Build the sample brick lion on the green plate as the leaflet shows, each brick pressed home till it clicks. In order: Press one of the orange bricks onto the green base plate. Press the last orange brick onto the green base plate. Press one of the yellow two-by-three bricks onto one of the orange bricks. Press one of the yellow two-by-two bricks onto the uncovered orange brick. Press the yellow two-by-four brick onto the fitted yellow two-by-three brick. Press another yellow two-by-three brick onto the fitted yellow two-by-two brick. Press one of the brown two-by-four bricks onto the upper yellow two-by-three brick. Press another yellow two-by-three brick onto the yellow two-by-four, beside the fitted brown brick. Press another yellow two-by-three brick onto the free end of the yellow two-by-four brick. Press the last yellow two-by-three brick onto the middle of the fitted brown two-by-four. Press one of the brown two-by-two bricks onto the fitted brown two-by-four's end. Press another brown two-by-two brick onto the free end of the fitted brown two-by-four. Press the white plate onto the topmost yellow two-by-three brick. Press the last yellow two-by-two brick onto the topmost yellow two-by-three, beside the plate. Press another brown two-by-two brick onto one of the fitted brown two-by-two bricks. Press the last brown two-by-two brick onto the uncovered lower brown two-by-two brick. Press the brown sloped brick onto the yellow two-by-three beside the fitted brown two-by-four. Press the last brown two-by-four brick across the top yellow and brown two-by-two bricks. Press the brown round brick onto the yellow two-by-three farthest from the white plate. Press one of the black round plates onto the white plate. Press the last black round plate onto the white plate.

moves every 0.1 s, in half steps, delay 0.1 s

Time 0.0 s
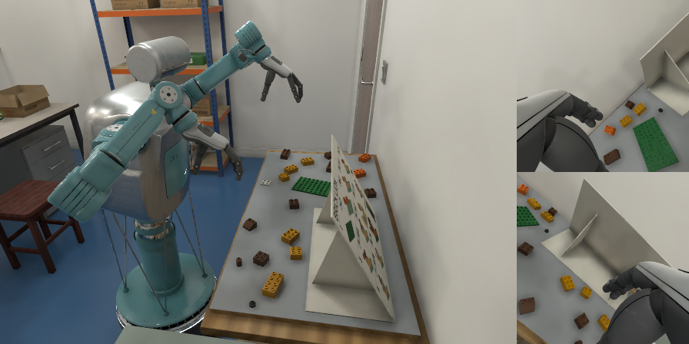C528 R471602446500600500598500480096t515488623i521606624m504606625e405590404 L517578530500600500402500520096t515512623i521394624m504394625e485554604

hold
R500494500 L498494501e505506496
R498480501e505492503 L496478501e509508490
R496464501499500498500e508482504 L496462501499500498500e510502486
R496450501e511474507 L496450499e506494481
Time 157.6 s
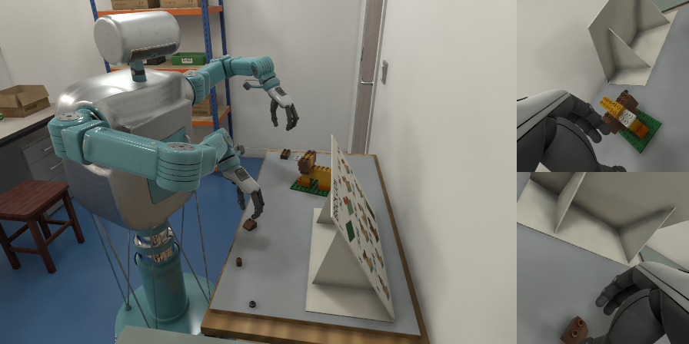C528 R489645465500600500569500427043t515517625i521576625m504575626e456581414 L520609549500600500424500565043t515482624i521424625m504424625e461569625

hold
R500502500 L500500500
R497516499
R497530499
R497538499
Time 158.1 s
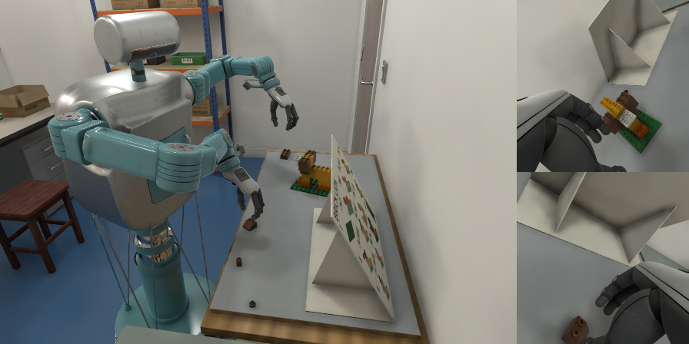C528 R489648465500600500569500427043t515517625i521576625m504575626e456583415 L520609550500600500424500565043t515482624i521424625m504424625e461569625

R498538501
R500532500
R500524500t500504500i500498501m500496500
R500516500t500506500i500496501m500494500
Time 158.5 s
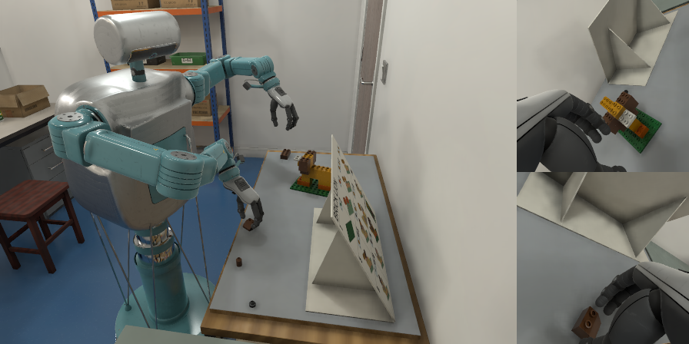C528 R489654465500600500569500427043t515518625i521576625m504575626e455587415 L520609550500600500424500565043t515482624i521424625m504424625e461569625

R500510500i500495500m500494500
Rt500505500i500493500m500494500
Rt500505500i500493500m500494500
R500500500t500505500i500494500m500494500
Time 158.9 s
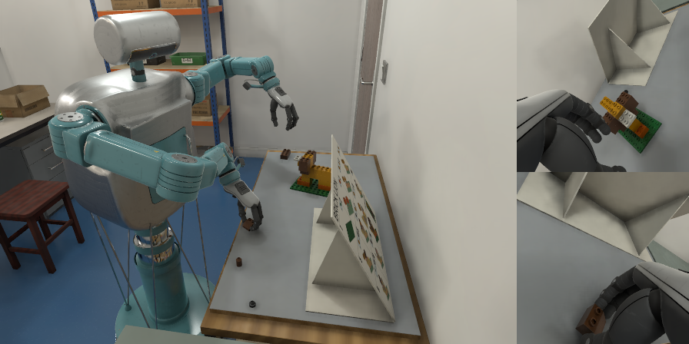C528 R489656465500600500569500427030t515524625i521569626m504568626e455588415 L520609550500600500424500565043t515482624i521424625m504424625e461569625

R500496500t500502499i500498499m500498499
R504480502500496500500t500510497i500493498m500496498e503480501
R508462505500490500500t501519495i500489497m500494497
R510460505500478500500t502524493i499486496m500492497
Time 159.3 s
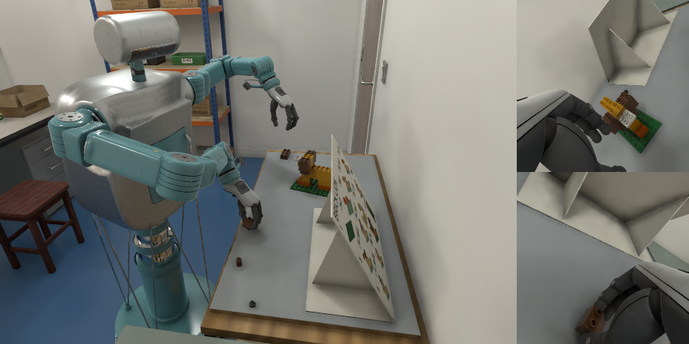C528 R489653465500600500570500429027t515524624i521567625m504566626e455584415 L520608550500600500424500565043t515482624i521424625m504424625e461569625

R515468505500466500500
R522472508500454500500t502523493i499485496m500491497
R525472513500448500500
R526472514500444500500i500485495e490462473
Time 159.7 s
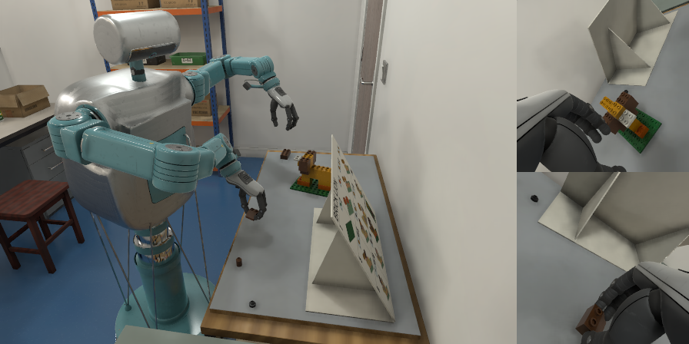C528 R494645467500600500589500455026t515525624i521566626m504566626e454578410 L520609549500600500424500565043t515482624i521424625m504424625e461569625

R528474513500444500500e488462474
R526478511500448500500
R525478510500456500500
R526478511500468500500
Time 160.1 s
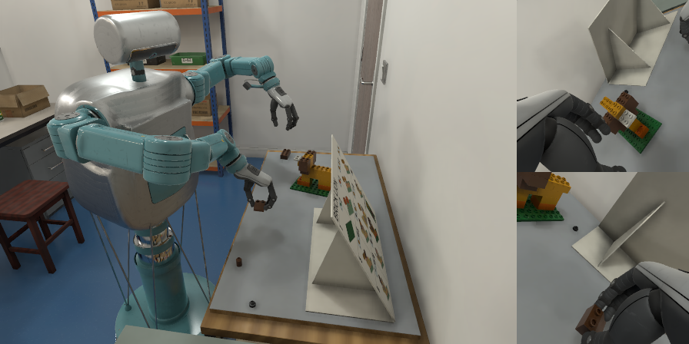C528 R499641470500600500599500488026t515525624i521566625m504566626e452571405 L520608550500600500424500565043t515482624i521424625m504424625e461569625

R530478514500480500500
R521486510
hold
R500498500
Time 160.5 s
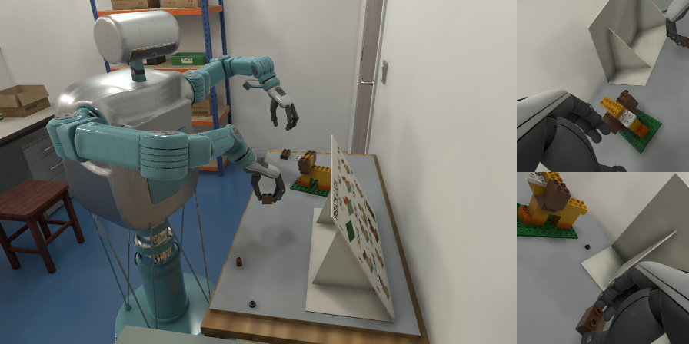C528 R504637472500600500600500501026t515525624i521566625m504566626e452569406 L520609550500600500424500565043t515482624i521424625m504424625e461569625

hold
B500501501
B500504510
B498510527
R501500502500498500500 B497517544
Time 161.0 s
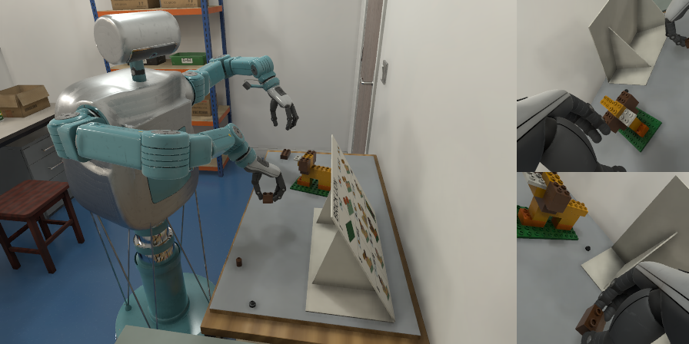C528 R505637475500600500600500503026t515525624i521566625m504566626e456569410 L519608553500600500423500564043t515482624i521424625m504424625e457569629

R500500504 B496522555
B495523559
B495521556
B496517547
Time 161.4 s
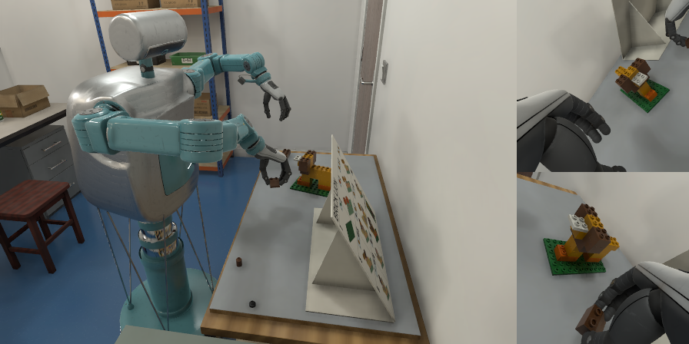C528 R511637503500600500598500520026t515525624i521566625m504566626e474569431 L512609583500600500413500550043t515482624i521424625m504424625e437569648

B498512531
B499505513
hold
hold
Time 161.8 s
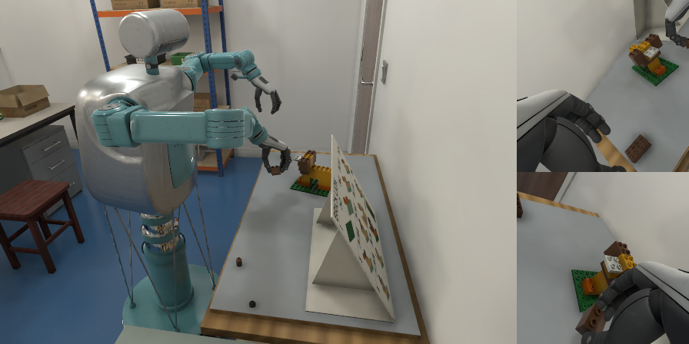C528 R512637517500600500596500528026t515525624i521566625m504566626e479569439 L506609596500600499410500543043t515482624i521424625m504424625e430569653

hold
hold
hold
hold
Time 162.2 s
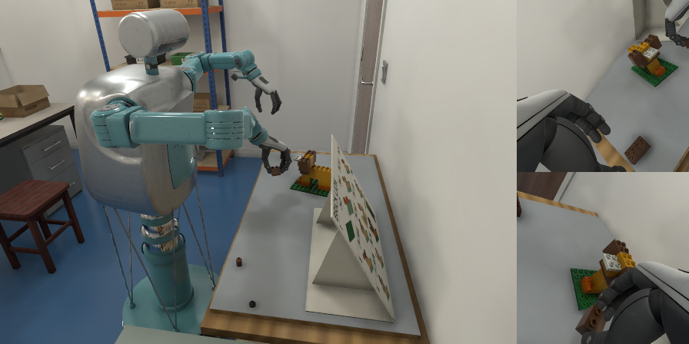C528 R511637516500600500596500528026t515525624i521566625m504566626e479569439 L506609595500600500410500543043t515482624i521424625m504424625e430569653

R502478499500498500500
R507454502500494500500
R518444503500484500500
R528444504500472500500
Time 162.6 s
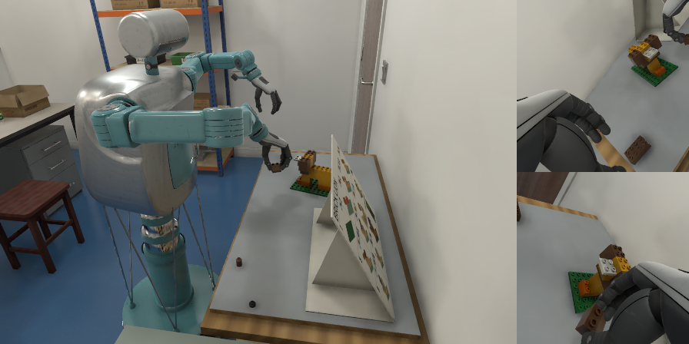C528 R512631516500600500595500531026t515525624i521566625m504566626e478565437 L506609595500600500410500543043t515482624i521424625m504424625e430569653

R544440507501460502500
R557438509501452502500
R575450512501450502500
R586468515502448499500
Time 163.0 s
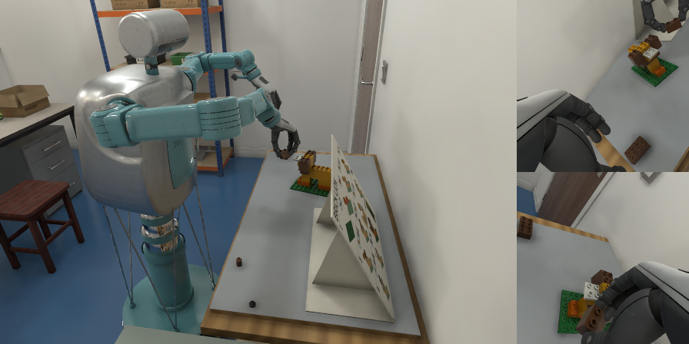C528 R523618518499600500582501558026t515525624i521566625m504566626e477561437 L506609595500600500410500543043t515482624i521424625m504424625e430569653

R589484516502448499500
R588496512500452500500
R576510509500458500500
R561520508499464498500
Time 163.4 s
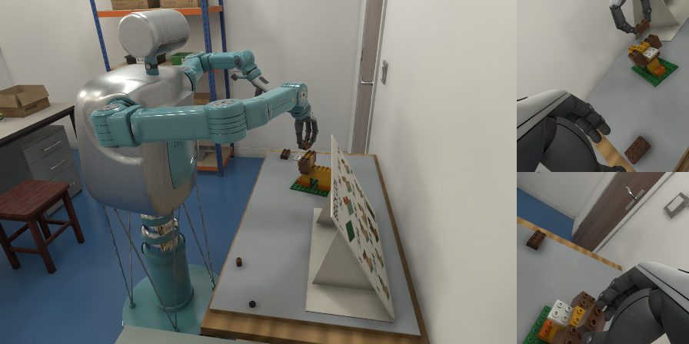C528 R543616521498600501553500585026t515525624i521566625m504566626e481570450 L506609595500600500410500543043t515482624i521424625m504424625e430569653

R537530505499476498500
R517536501499488498500
R508526498
R504512499
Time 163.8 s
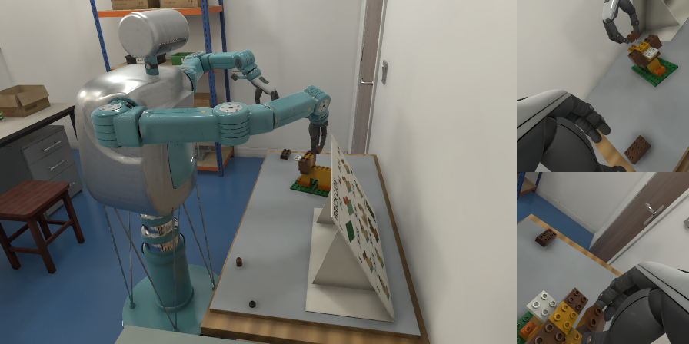C528 R548622522498600501543500590026t515525624i521566625m504566626e482575460 L506609595500600500410500543043t515482624i521424625m504424625e430569653

R502502499
hold
hold
hold
hold
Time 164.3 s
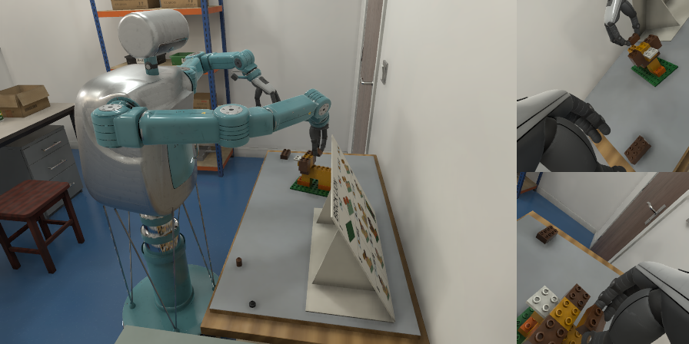C528 R548622522499600501543500590026t515525624i521566625m504566626e482575460 L506609595500600500410500543043t515482624i521424625m504424625e430569653

R501498497
hold
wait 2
R501506502
R499514503
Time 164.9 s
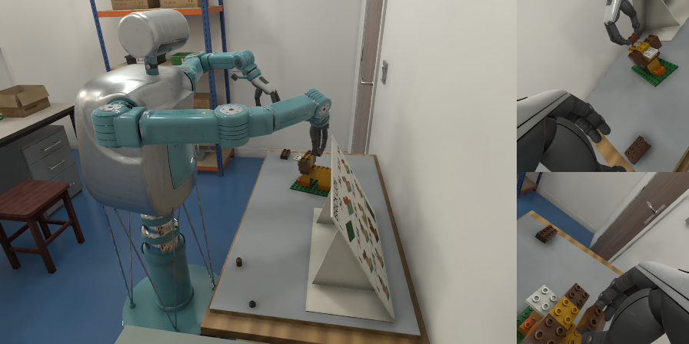C528 R548622522499600501543500590026t515525624i521566625m504566626e482575460 L506609595500600500410500543043t515482624i521424625m504424625e430569653

R499526503
R500532500
R500536500
R500534500
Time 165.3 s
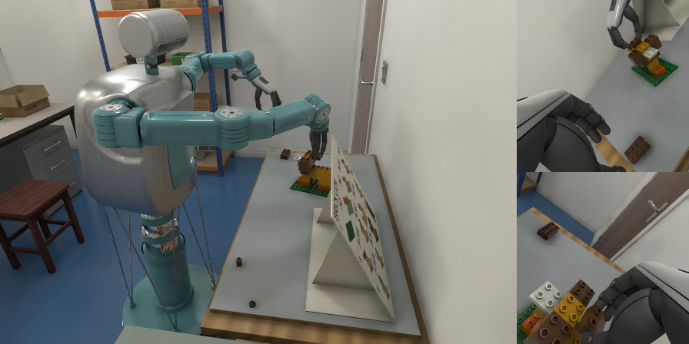C528 R548629522498600501543500590026t515525624i521566625m504566626e481579460 L506609595500600500410500543043t515482624i521424625m504424625e430569653

R498530501
R496522501502500499500
R496512501
Re501494497
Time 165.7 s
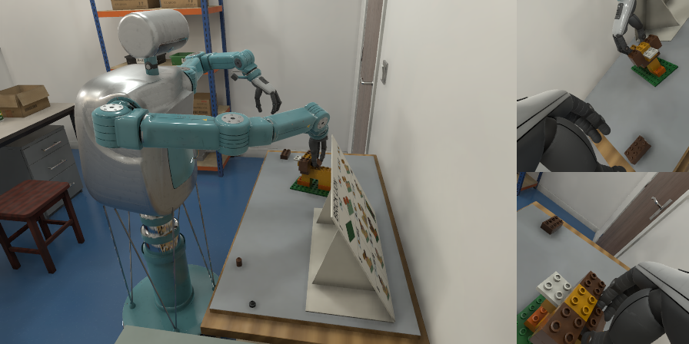C528 R548633522499600501543499590026t515525624i521566625m504566626e481582460 L506609595500600500410500543043t515482624i521424625m504424625e430569653

hold
R500500500
hold
hold
hold
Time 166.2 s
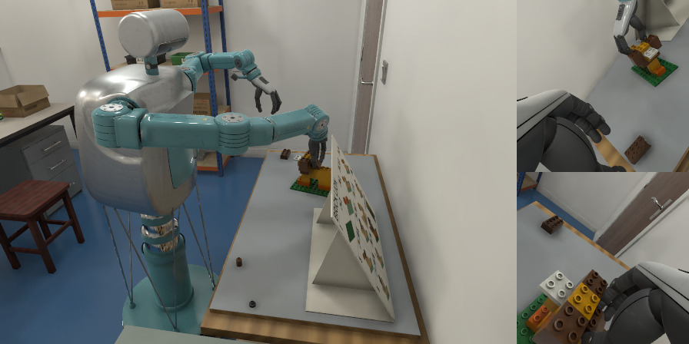C528 R548634522499600502543499590026t515525624i521566625m504566626e481581460 L506609595500600500410500543043t515482624i521424625m504424625e430569653

hold
R498500501
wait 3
R498504501
R499508503
R499512503
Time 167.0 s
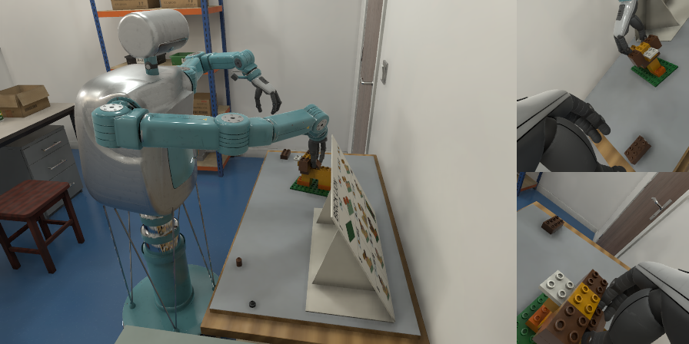C528 R548634522499600502543499590026t515525624i521566625m504566626e481581459 L506609595500600500410500543043t515482624i521424625m504424625e430569653

R498516501
R498520501
R498520501
hold
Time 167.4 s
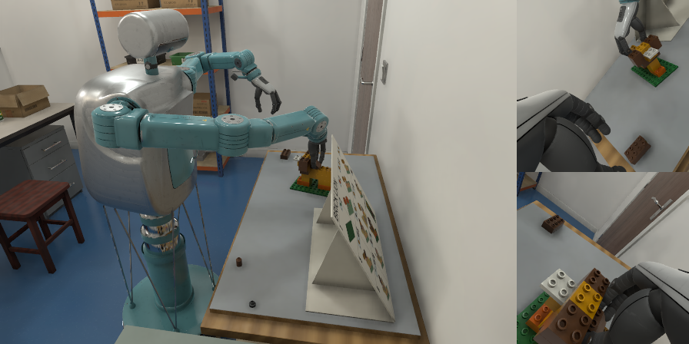C528 R548635523499600502543499590026t515525624i521565625m504566625e481582460 L506609595500600500410500543043t515482624i521424625m504424625e430569653

hold
hold
R498508501 L516522497
R498502501 L531546492500498500500
